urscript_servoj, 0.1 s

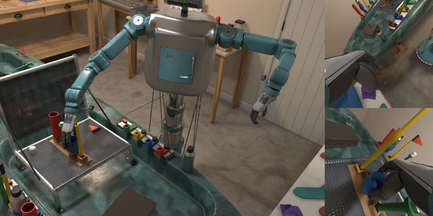R joints 49 36 -44 48 56 -41 0, 614 -401 84, 3 3 -100, 100 0 3, 56, tips 15 10 124, 24 82 126, 6 82 125. L joints 54 88 -58 104 96 -68 -26, 364 459 247, -24 20 -95, -73 61 31, 40, tips 15 -19 124, 24 -74 125, 6 -74 126. Torso joints 468. Base. Camera 1637 217 1066, -82 -15 -55, -22 97 6
servoj([0.8584, 0.6333, -0.7651, 0.8292, 0.9811, -0.7112, 0.0022]) # right
rq_move(105) # right
set_thumb([0.015, 0.010, 0.124]) # right
set_index([0.024, 0.082, 0.126]) # right
set_middle([0.006, 0.082, 0.125]) # right
servoj([0.9441, 1.5366, -1.0095, 1.8101, 1.6706, -1.1813, -0.4600]) # left
rq_move(149) # left
set_thumb([0.015, -0.019, 0.124]) # left
set_index([0.024, -0.074, 0.125]) # left
set_middle([0.006, -0.074, 0.126]) # left
set_torso([0.468])
set_base([0.000, 0.000, 0.0000])

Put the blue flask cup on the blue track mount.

servoj([0.8585, 0.6456, -0.7637, 0.8567, 0.9734, -0.7277, 0.0201]) # right
rq_move(147) # right
set_thumb([0.016, 0.025, 0.123]) # right
set_index([0.023, 0.077, 0.126]) # right
set_middle([0.006, 0.076, 0.124]) # right
set_thumb([0.016, -0.020, 0.124]) # left
set_middle([0.006, -0.073, 0.125]) # left
